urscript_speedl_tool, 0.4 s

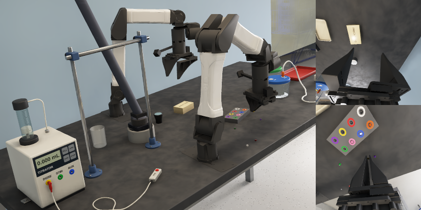R 304 525 1373, 2 99 12, 88 -8 47, 6. L 17 423 1610, -3 100 -1, -59 -1 81, 75. Camera 573, -4 32 95, 99 11 0

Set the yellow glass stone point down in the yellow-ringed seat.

speedl(in_tool([0.148, -0.088, 0.018, 0.13, -0.43, -0.86]), a=5) # right
rq_move(249) # right
speedl(in_tool([0.000, 0.000, 0.000, 0.00, 0.00, 0.00]), a=5) # left
rq_move(0) # left
